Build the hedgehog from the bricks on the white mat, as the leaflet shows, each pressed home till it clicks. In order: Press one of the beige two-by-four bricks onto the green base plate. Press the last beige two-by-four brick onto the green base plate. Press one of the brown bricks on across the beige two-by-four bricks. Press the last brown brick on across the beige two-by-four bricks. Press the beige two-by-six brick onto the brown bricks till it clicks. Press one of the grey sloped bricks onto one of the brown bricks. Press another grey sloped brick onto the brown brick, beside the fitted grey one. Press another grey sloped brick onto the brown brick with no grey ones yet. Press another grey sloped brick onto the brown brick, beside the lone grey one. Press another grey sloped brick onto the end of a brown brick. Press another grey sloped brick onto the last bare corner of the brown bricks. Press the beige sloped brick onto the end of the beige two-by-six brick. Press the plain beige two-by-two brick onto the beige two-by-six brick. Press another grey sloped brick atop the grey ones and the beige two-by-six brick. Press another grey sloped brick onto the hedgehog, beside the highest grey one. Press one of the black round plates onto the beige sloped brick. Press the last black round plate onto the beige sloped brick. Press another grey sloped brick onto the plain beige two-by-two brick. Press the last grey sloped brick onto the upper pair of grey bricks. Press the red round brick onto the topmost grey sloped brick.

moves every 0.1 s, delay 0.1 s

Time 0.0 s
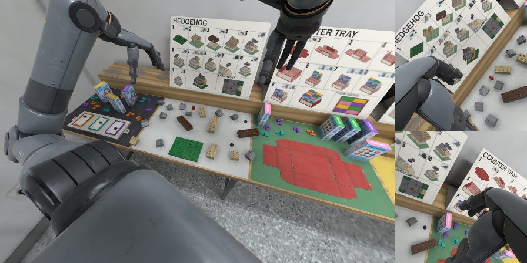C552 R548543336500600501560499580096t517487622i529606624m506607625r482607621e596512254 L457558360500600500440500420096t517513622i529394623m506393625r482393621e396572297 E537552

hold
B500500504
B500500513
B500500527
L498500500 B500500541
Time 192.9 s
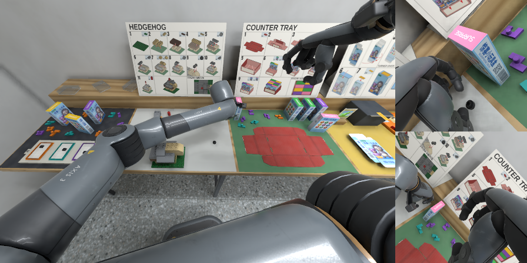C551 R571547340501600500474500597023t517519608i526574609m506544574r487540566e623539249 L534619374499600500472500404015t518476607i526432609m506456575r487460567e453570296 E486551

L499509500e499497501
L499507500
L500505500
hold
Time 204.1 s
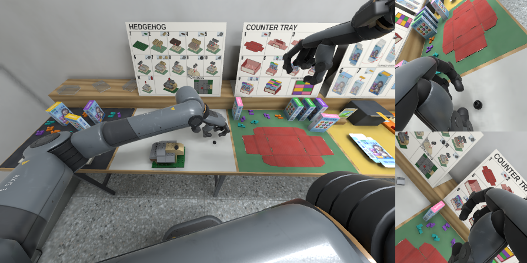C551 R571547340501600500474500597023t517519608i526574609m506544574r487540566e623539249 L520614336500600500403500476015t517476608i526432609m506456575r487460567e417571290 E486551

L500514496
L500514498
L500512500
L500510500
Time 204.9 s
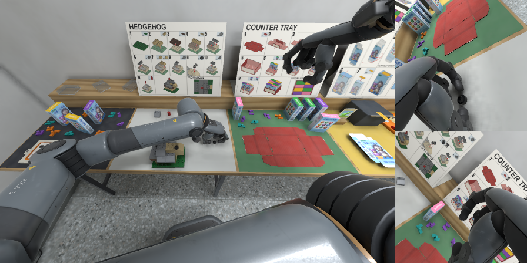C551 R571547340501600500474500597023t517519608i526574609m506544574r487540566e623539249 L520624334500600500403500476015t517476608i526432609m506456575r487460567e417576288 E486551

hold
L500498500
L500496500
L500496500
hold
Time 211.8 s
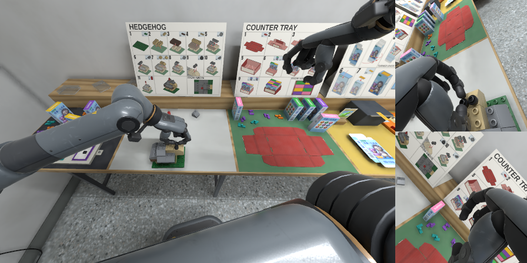C551 R571547340501600500474500597023t517519608i526574609m506544574r487540566e623539249 L483602318499600497403499475004t517470608i525445609m506455563r486457557e387566265 E486551

Lt500504500i500496500
L500498500t500509500i501489500m500501504r500501504
L500497500t501515500i502485500m500502507r500501505
L500493500t501510500i502486500m500502507r500501505
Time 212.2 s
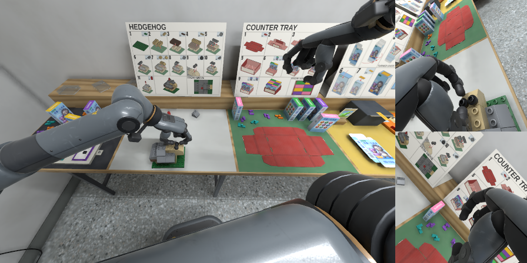C551 R571547340501600500474500597023t517519608i526574609m506544574r487540566e623539249 L483602318499600497403499475014t517477608i525437609m506456565r487458559e387566265 E486551

L500488502t501504500m500500506r500501505e500492503
L502483510501498500500t500498500m500499505r500501505e503490508
L504482520502495500500r500501504e507493512
L507487533506488501500e510495515
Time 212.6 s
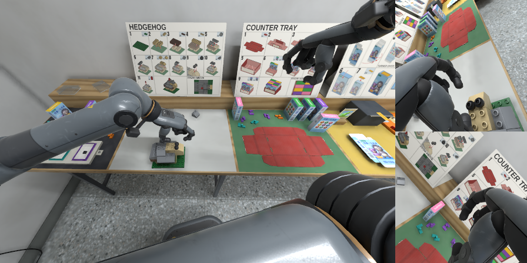C551 R571547340501600500474500597023t517519608i526574609m506544574r487540566e623539249 L484597320499600498403499474026t518484608i526426609m506456572r487459564e387563267 E486551

L509493544511481502500m500500501
L511498552514476504500
L513501556516473505500
L514504557516472507500
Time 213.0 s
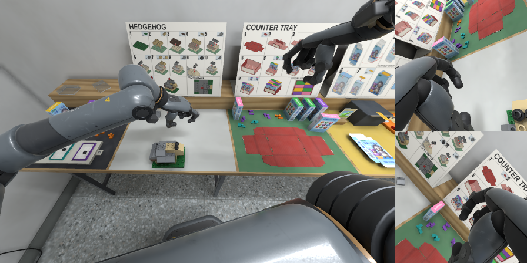C551 R571547340501600500474500597023t517519608i526574609m506544574r487540566e623539249 L488594342493599513416501446025t517482608i527425609m506456575r487460566e396562278 E486551

L515507557516472508500
L515513556515471510500
L514519553514472511500
L512526543511478510500
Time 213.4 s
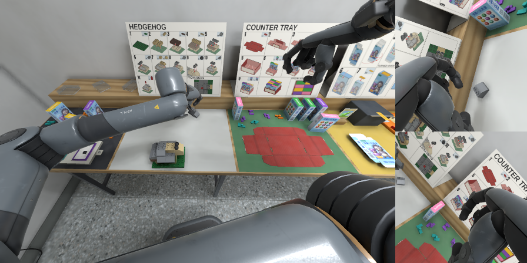C551 R571547340501600500474500597023t517519608i526574609m506544574r487540566e623539249 L493598367471592525445506416025t517482608i527425609m506456575r487460566e418564292 E486551

L509531531508485508500
L504529517505492504500
L501523507
L499513502
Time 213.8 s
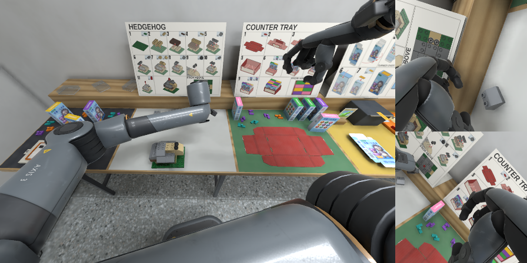C551 R571547340501600500474500597023t517519608i526574609m506544574r487540566e623539249 L496608379458587526462509408025t517482608i527425609m506456575r487460566e429567295 E486551

hold
L500501499
hold
hold
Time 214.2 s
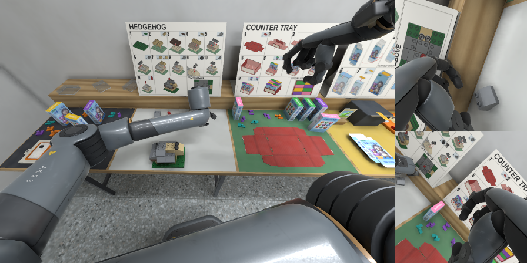C551 R571547340501600500474500597023t517519608i526574609m506544574r487540566e623539249 L496612379458587527462510408025t517482608i527425609m506456575r487460566e429569295 E486551

hold
L501509502e503500501
L501518504
L501519503
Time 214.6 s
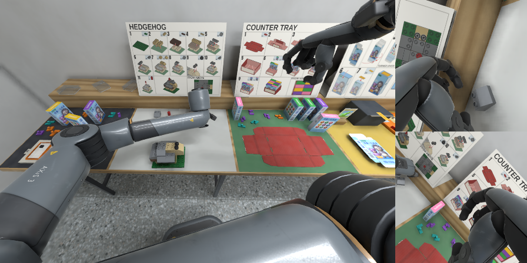C551 R571547340501600500474500597023t517519608i526574609m506544574r487540566e623539249 L496615380458587527462510408025t517482608i527425609m506456575r487460566e430570295 E486551

L501516500
L500511499
L499508500
hold
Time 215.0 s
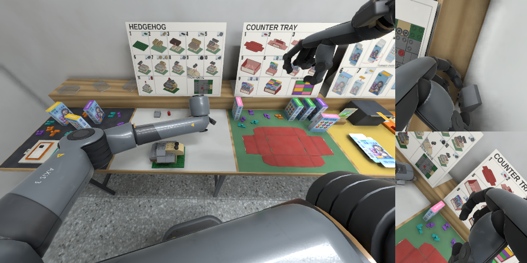C551 R571547340501600500474500597023t517519608i526574609m506544574r487540566e623539249 L496620380458587527462510408025t517482608i527425609m506456575r487460566e431572294 E486551

hold
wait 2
Lt500497500i500503500
Lt500495500i500505500
Li500505500
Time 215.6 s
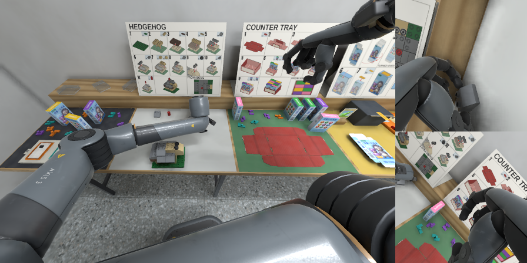C551 R571547340501600500474500597023t517519608i526574609m506544574r487540566e623539249 L496621380458587527462510408021t517480608i526428609m506456575r487460566e431572294 E486551

Lt500497500i500505500
Lt500498500i500505500
Lt500498500i500505500
Lt500500499i500503498
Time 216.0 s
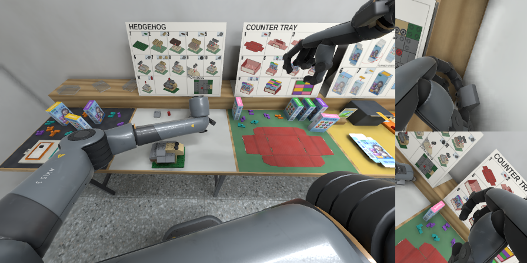C551 R571547340501600500474500597023t517519608i526574609m506544574r487540566e623539249 L496621380458587527462510408016t517477608i526432610m506456575r487460566e431572294 E486551

Lt501493498i500508496m500500498r500500498
Lt501486495i499513493m500500497r500500497
Lt502484495i499514493
L500499499t502483494i499516492m500500497r500500497
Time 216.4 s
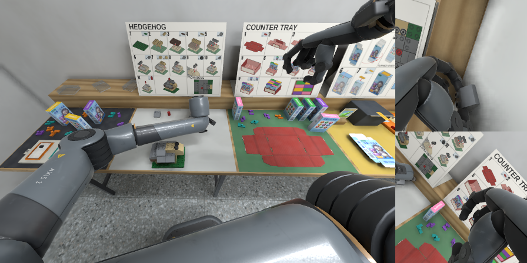C551 R571547340501600500474500597023t517519608i526574609m506544574r487540566e623539249 L496621380458587527462510408014t517476607i526434609m506456572r487460564e431572294 E486551

L500492499m500500497r500500497
L500484500m500500497
L500474499m500500497r500500497
L499467496e493484503
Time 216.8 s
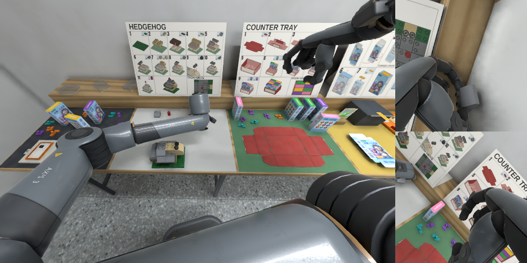C551 R571547340500600500474500597023t517519608i526574609m506544574r487540566e623539249 L496614380458587527461510408014t517475607i526433609m506456569r487459561e430570294 E486551

L497461487500506501500i499517491m500500497r500499497
L494458477500514501500
L491466468500525500500m500500497r500499498
L489477463499535500500
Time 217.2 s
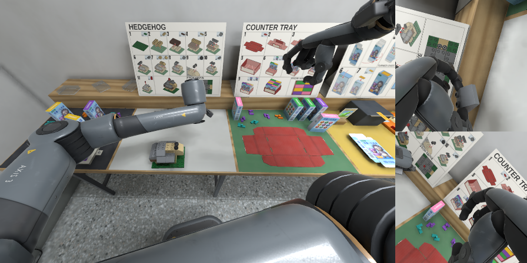C551 R571547340500600500474500597023t517519608i526574609m506544574r487540566e623539249 L495600373462586534448510415014t517475607i526433609m506456566r487459558e422565294 E486551

L487486462499539500500e443486470
L488491464499540500500m500499499r500499499
L489494465499541501500
L489496466499541501500
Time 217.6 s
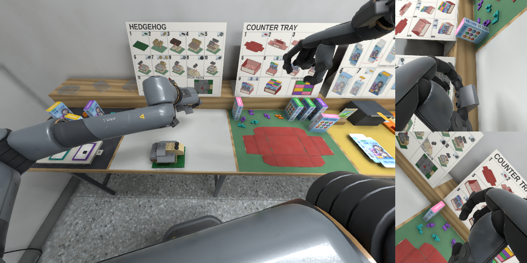C551 R571547340500600500474500597023t517519608i526574609m506544574r487540566e623539249 L491594357486586549410509458014t517475607i526433609m506455564r486458557e399559282 E486551

L489497469498538500500
L490498472498535499500
L491499473498534499500e491502488
L491499472498536500500e495520493
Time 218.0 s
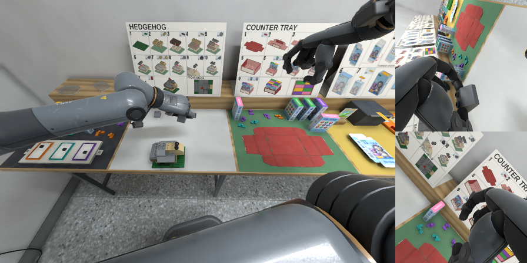C551 R571547340500600500474500597023t517519608i526574609m506544574r487540566e623539249 L487593344513586549401508512014t517475607i526433609m506455564r486457556e388547271 E486551

L490501470498539500500e500519499
L490501470499541500500
L491501471499541500500
L492501471498541500500
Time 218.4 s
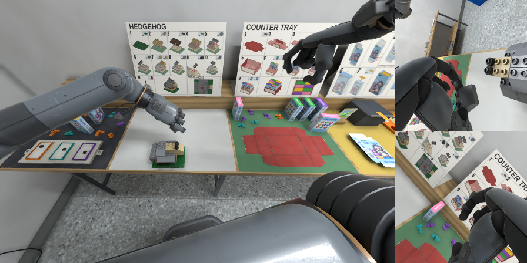C551 R571547340501600500474500597023t517519608i526574609m506544574r487540566e623539249 L483592331537586534424508564014t516475607i526433609m506455564r486457556e387554269 E486551

L493503473498539500500e514507516
L493504477498535500500e514502516
L494505481498527501500e511502512
L496507484499518501500
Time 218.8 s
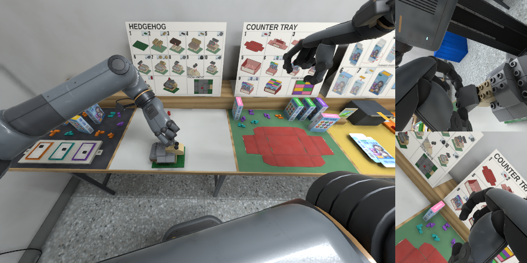C551 R571547340501600500474500597023t517519608i526574609m506544574r487540566e623539249 L480593318550587506472509595014t516475607i526433609m506455564r486457556e393557276 E486551

L498506489499511501500
L499503495
L500501499500501500500
L500500500
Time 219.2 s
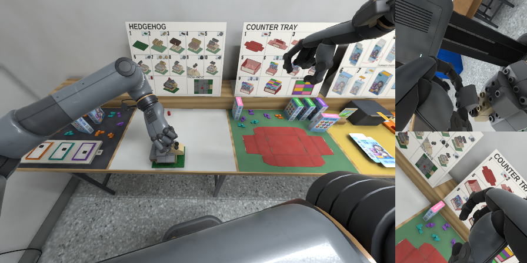C551 R571547340501600500474500597023t517519608i526574609m506544574r487540566e623539249 L480595315550587501481510598014t516475607i526433609m506455564r486457556e394558276 E486551

hold
L500503501499499500500
L500509502498498500500
L501511502498498500500
L501508501
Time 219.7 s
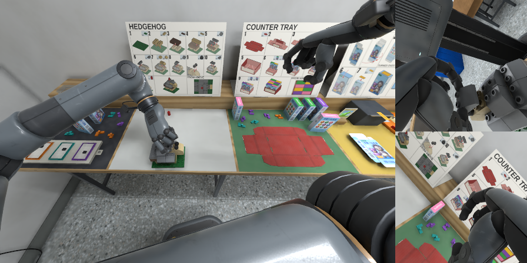C551 R571547340501600500474500597023t517519608i526574609m506544574r487540566e623539249 L480598315550587500479511597014t516475607i526433609m506455564r486457556e394560276 E486551

L501505500
L501503500
L500503500
hold
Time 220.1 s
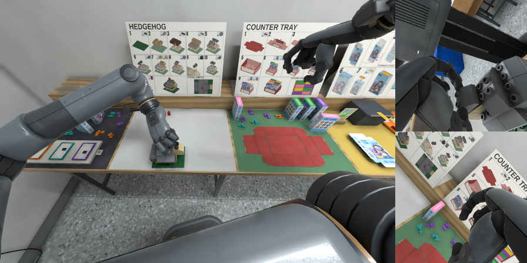C551 R571547340501600500474500597023t517519608i526574609m506544574r487540566e623539249 L480599315550587500479512597014t516475607i526433609m506455564r486457556e394561277 E486551

hold
hold
L500504500t505484494i499518491
L500507500
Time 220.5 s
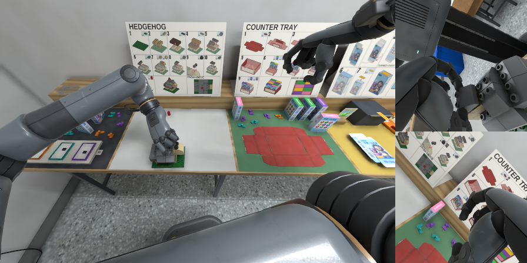C551 R571547340500600500474500597023t517519608i526574609m506544574r487540566e623539249 L480600315550587500479511597014t516475607i526433609m506455564r486457556e394561277 E486551

L499510500
L499510500
L499510500499500500500
Lt504484494
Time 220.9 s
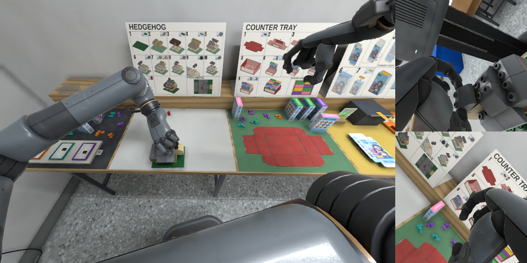C551 R571547340500600500474500597023t517519608i526574609m506544574r487540566e623539250 L480601316550587500480511597014t515475607i526433609m506455564r486457556e394562277 E486551

L499509500
hold
hold
hold
L499509500500500494500
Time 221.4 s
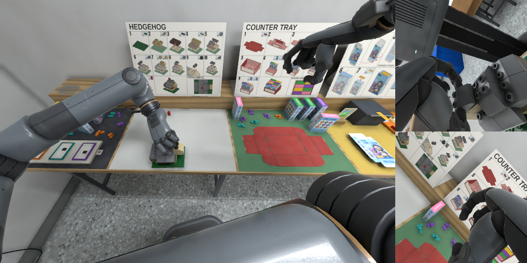C551 R571547340500600500474500597023t517519608i526574609m506544574r487540566e623539250 L480601316550587500479512597014t514475606i526433609m506455564r486457556e394562277 E486551

L498511500500500489500
L499511500499500492500
L500510500
hold
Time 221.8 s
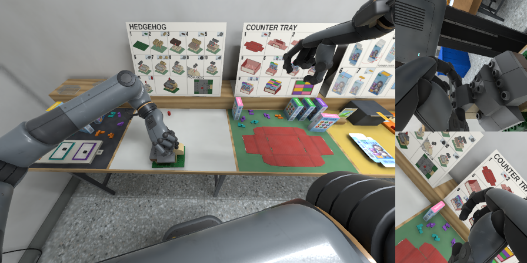C551 R571547340501600500474500597023t517519608i526574609m506544574r487540566e623539250 L480601316559581500481513597013t513474606i526433609m506455564r486457556e393565275 E486551

hold
hold
L501505500t505489497i499515493
L501501500t502496499i500505498
L501500500t500501500i500499500
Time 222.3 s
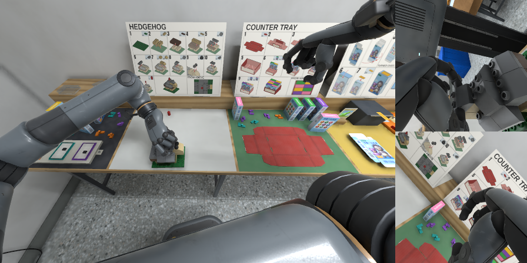C551 R571547340501600500474500597023t517519608i526574609m506544574r487540566e623539250 L480601316558581500481514597013t513474606i526433609m506455564r486457556e393565275 E486551

Lt500502500i500499500
Lt499503500i500498500
Lt500503500i500498500
L500499500t501506501i501494500m500500502r500501502e499496500
L500497500t503506501m500501505r500501505
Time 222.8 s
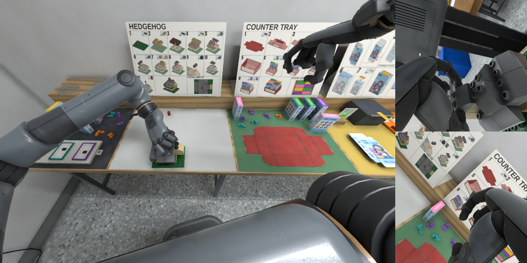C551 R571547340501600500474500597023t517519608i526574609m506544574r487540566e623539249 L480601315559581500481514597018t513477606i526430609m506455564r486457556e393564274 E486551

L500489500t503504501m500502507r500503506
L499481501t503501501m500501507r500502506
L495479509500498500500m500500506r500501505
L491482519500494500500r500500504
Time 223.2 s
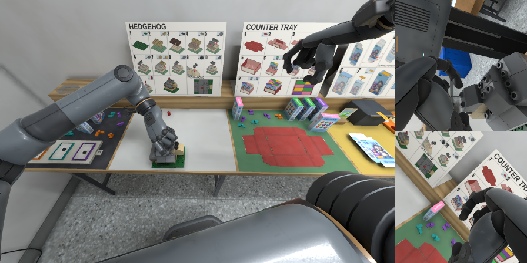C551 R571547340501600500474500597023t517519608i526574609m506544574r487540566e623539249 L480597316558581500481514597024t516482607i527425610m506457571r487460562e393562275 E486551

L485487530500485501500e496490498
L480493539500476501500m500500501e491490492
L476497545500469502500e489492489
L474499548500464502500e489495488
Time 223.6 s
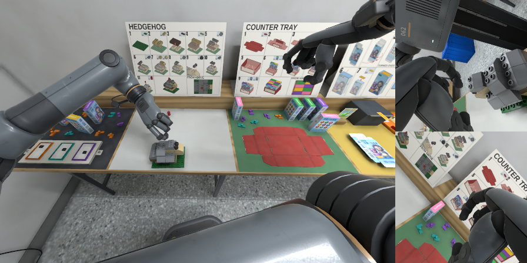C551 R571547340500600500474500597023t517519608i526574609m506544574r487540566e623539249 L474591329556582512460514591024t517482608i527425610m506456574r487460566e391559274 E486551

L475501550500462502500e490493489
L475503550500462503500
L476506550499462503500
L477508549499462502500
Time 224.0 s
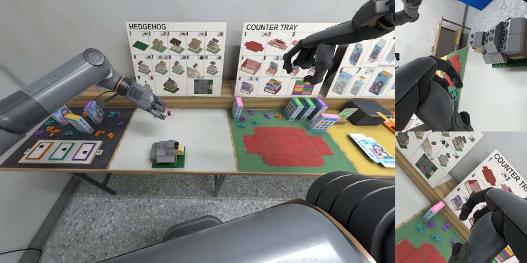C551 R571547340501600500474500597023t517519608i526574609m506544574r487540566e623539249 L462592351538584538418512556024t517482608i527425610m506456575r487460566e388556270 E486551

L478513548499462501500e499495499
L479519546500464501500e502495503
L483526538500471501500e505498507
L488531527500480501500
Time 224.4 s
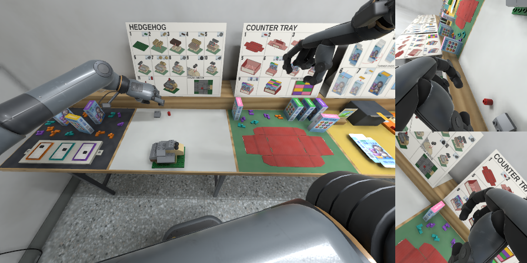C551 R571547340501600500474500597023t517519608i526574609m506544574r487540566e623539249 L452598373511587549401511504024t517482608i527425610m506456575r487460566e388554271 E486551

L493530515501490501500
L497523506
L500513501501499500500
hold
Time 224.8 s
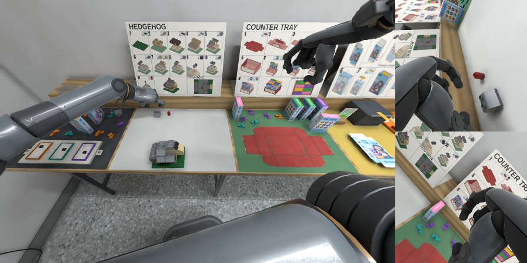C551 R571547340501600500474500597023t517519608i526574609m506544574r487540566e623539249 L448610380501587550402510486024t517482608i527425610m506456575r487460566e391557273 E486551

hold
hold
L500512501500501501500
L501523502
